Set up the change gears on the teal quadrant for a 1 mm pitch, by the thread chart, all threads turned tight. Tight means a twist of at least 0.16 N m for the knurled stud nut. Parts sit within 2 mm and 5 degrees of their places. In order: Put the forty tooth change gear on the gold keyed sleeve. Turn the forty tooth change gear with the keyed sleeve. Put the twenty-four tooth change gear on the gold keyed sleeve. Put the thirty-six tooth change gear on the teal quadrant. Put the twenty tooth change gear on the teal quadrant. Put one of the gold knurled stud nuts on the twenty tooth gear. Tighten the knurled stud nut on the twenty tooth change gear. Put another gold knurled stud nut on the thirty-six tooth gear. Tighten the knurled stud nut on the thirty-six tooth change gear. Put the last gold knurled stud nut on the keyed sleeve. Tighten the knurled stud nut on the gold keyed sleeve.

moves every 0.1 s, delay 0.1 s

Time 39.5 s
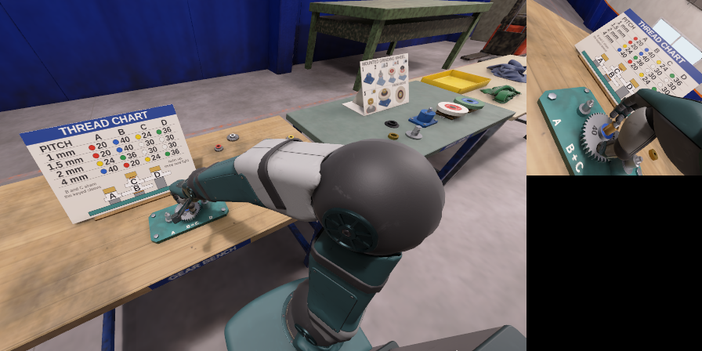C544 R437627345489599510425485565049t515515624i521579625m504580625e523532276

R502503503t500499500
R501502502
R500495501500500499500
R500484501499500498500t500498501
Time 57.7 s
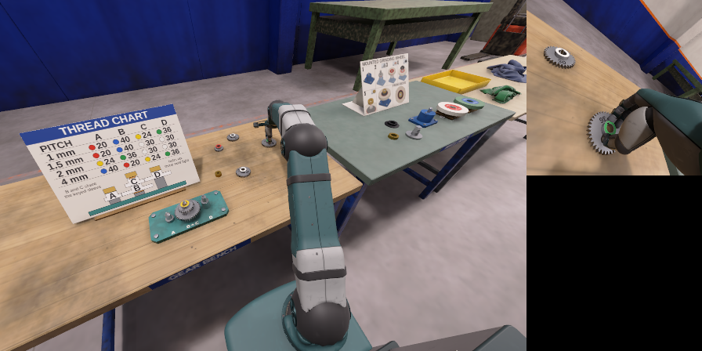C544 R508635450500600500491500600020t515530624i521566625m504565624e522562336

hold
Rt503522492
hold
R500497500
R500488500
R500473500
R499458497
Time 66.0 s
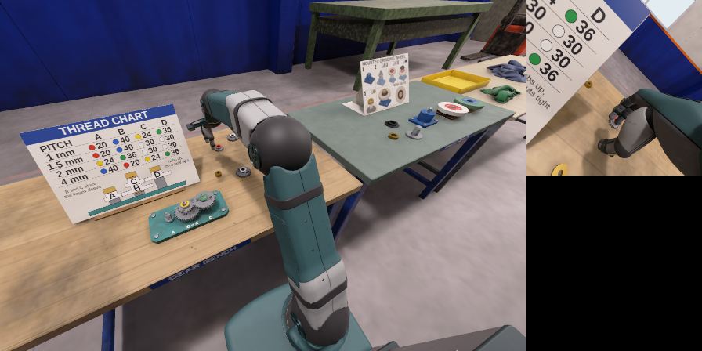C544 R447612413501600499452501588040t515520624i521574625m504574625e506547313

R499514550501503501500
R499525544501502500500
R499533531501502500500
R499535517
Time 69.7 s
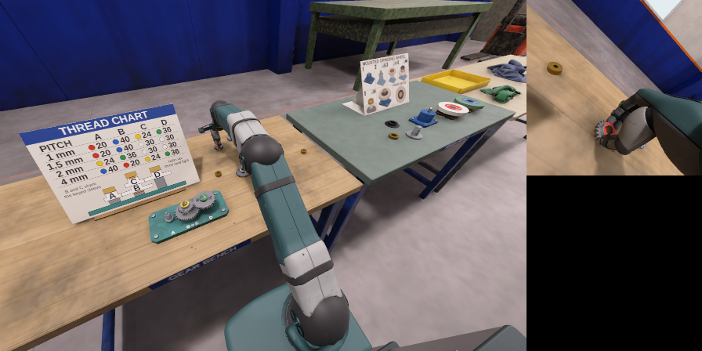C544 R447629439500600500458500591021t515527624i521563625m504562625e499568334

R501456483t502518495i499488496m500494497
R502461471500498500500t502519494i499487495m500494497
R503473458500497500500
R503486451500497500500i499488496
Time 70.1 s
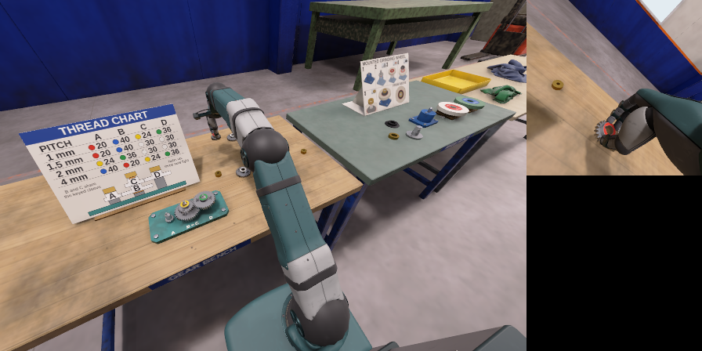C544 R447612430500600500456500590020t515527624i522563625m504561625e503555323

R503494448500497500500
R502498446499496500500
R500500446499495499500
R497500446499495499500
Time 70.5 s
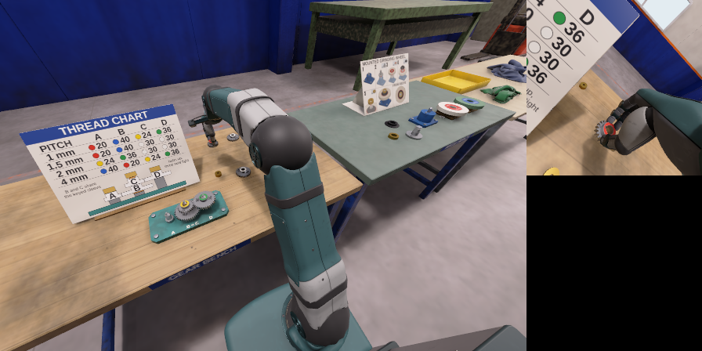C544 R449610407500600501451499587020t515527624i521563625m504561625e509541305

R493500446499494500500
R490500447499493500500
R486500448499492499500
R482500449499491499500
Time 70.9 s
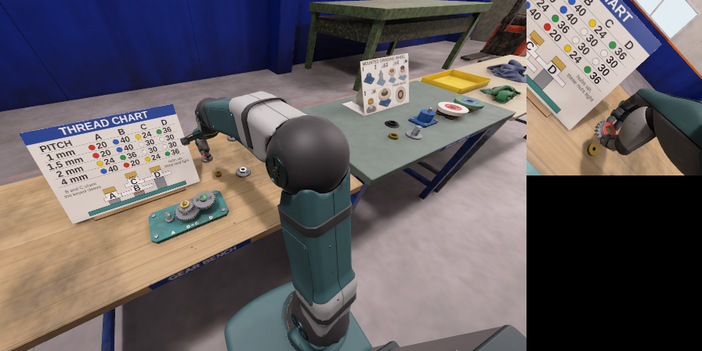C544 R446610384500600501443499582020t515527624i521563625m504561625e515535290

R478500449499490500500
R475499450499489500500
R473499451499489500500
R472500451499489500500
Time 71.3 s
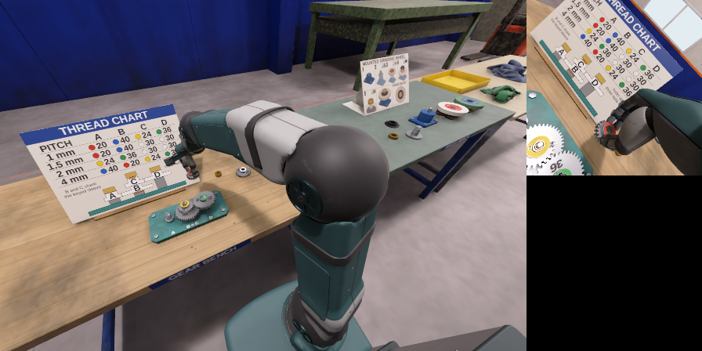C544 R437609362500600501431500572020t515527624i521563625m504561625e519533281

R472500450499488500500
R473502452499488500500
R478510462500491500500
R484519472499493500500
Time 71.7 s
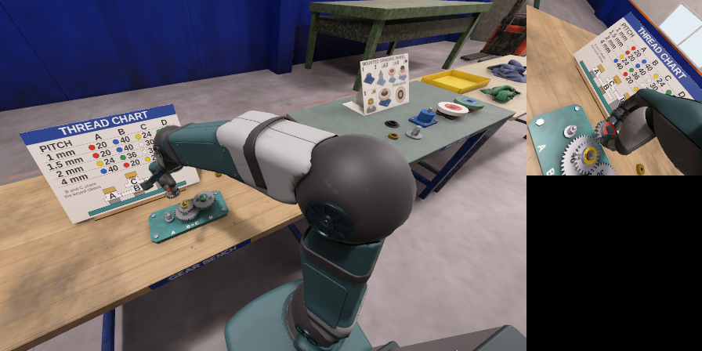C544 R427610343500600501420500560020t515527624i521563625m504561625e520533278

R489519484
R494515492
R498508497
hold
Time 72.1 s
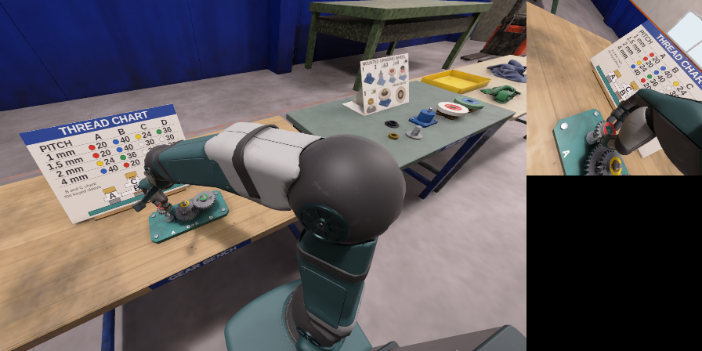C544 R424618337500600500417501556020t515527624i521563625m504561625e518533278

hold
hold
hold
R500506500499502501500
R500512500498503502500i499486495m501495498
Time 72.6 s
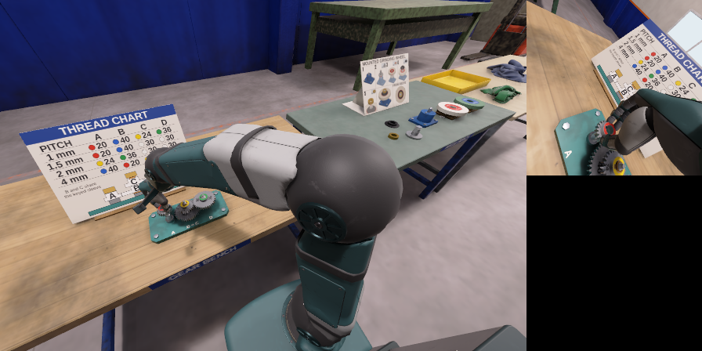C544 R423618337500600499417500556020t515527624i521563625m504561625e517533279

R500513500
R500512500499501501500
R501510500
R501508500499501501500
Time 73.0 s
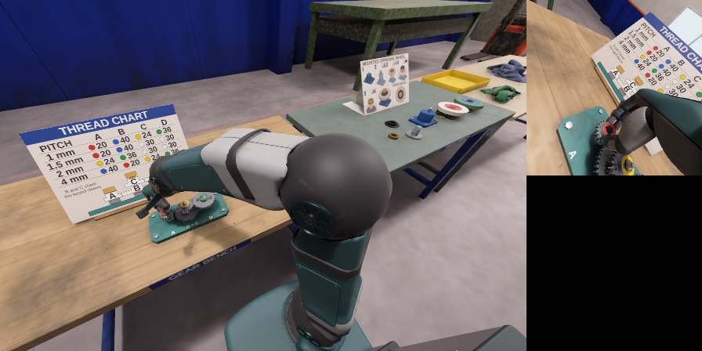C544 R423624337498600498419500559020t515527624i521563625m504562625e516533280

R500505500499502501500
R500503500
R500502500499501500500
R500502500499501500500
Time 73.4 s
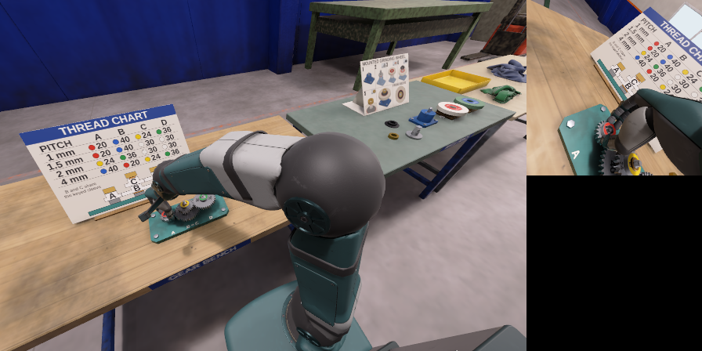C544 R423626337497600497420500561020t515527624i521563625m504562625e515534280

R500502500500500500500t503519494
R500501500501499500500
hold
R500500500
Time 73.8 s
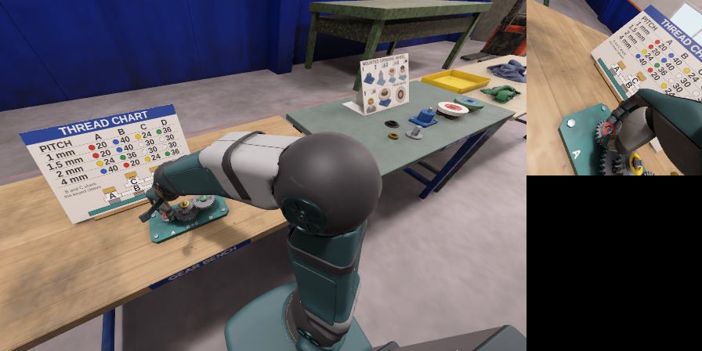C544 R423627337497600497420500561020t515527624i521563625m504562625e515534281

hold
hold
R500500499501498499500
R500500499502497499500
R499500499502497499500
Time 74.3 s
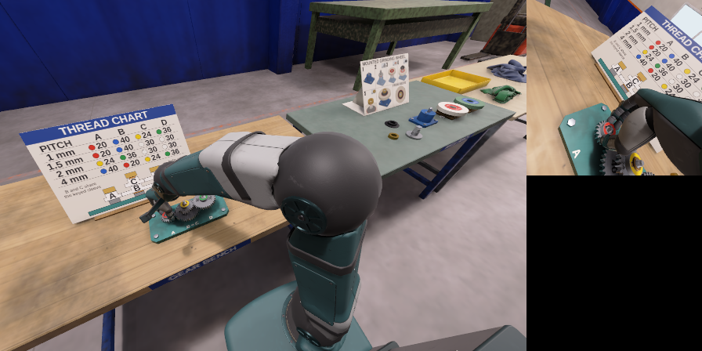C544 R423627337498600498419500559020t515527624i521563625m504562625e515534281

R499500499502497499500
R500502500501498499500
R500504500
hold
